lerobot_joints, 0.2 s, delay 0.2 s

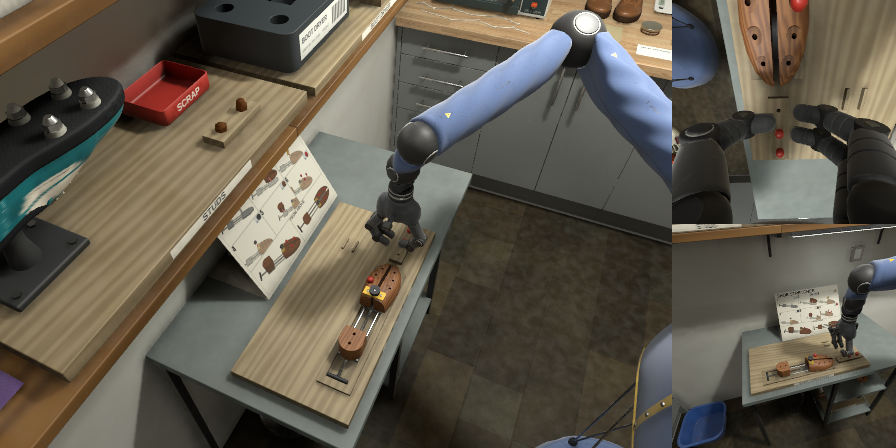R joints 119 33 -120 102 -72 20 162, 784 -191 94, 1 0 -100, 100 -9 1, 18, tips 0 -21 159, 15 20 160, -15 19 160. Torso joints 553. Base. Camera 537 658 1150, 29 -60 -74, -91 -41 -3
{"j1.pos": 119.0, "j2.pos": 33.0, "j3.pos": -119.8, "j4.pos": 102.2, "j5.pos": -71.7, "j6.pos": 19.8, "j7.pos": 161.7, "grip.pos": 12, "thumb_x.pos": 0.0, "thumb_y.pos": -21.1, "thumb_z.pos": 159.0, "index_x.pos": 15.2, "index_y.pos": 19.6, "index_z.pos": 159.9, "middle_x.pos": -15.2, "middle_y.pos": 19.3, "middle_z.pos": 159.9, "t1.pos": 552.7, "forward.pos": 0.0, "left.pos": 0.0, "turn_left.pos": 0.0}

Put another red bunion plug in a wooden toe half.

{"j1.pos": 119.3, "j2.pos": 38.2, "j3.pos": -121.9, "j4.pos": 104.0, "j5.pos": -71.7, "j6.pos": 17.9, "j7.pos": 160.1, "grip.pos": 12, "thumb_x.pos": 0.0, "thumb_y.pos": -21.0, "thumb_z.pos": 159.0, "index_x.pos": 15.2, "index_y.pos": 19.3, "index_z.pos": 159.8, "middle_x.pos": -15.2, "middle_y.pos": 19.4, "middle_z.pos": 159.9, "t1.pos": 552.7, "forward.pos": 0.0, "left.pos": 0.1, "turn_left.pos": 0.0}
